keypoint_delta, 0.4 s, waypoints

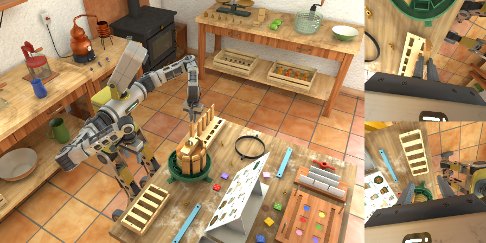R -256 1006 881, 0 100 0, -86 0 50, 58. L 31 1139 1287, 0 100 -1, -93 0 38, 10. Base. Camera 1358, -2 67 75, 100 3 0

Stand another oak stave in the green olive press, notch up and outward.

R500500500 L414467395507501489491501515 B500500500
